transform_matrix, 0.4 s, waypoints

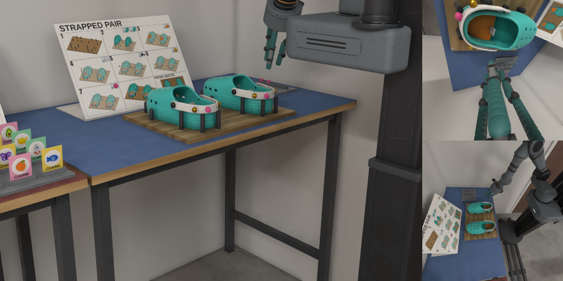R 497 -179 157, 42 -24 -88, 58 82 5, 29. Base. Camera -588 1031 449, 71 -63 -32, -66 -75 0
matrix: -0.704 0.576 0.416 0.497 0.526 0.816 -0.239 -0.179 -0.477 0.051 -0.877 0.157; gripper: 0.029
base: 0.000 0.000 0.000

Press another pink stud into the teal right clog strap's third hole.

matrix: -0.250 0.871 0.423 0.559 0.931 0.337 -0.144 -0.253 -0.268 0.357 -0.895 0.160
base: 0.000 0.001 0.000
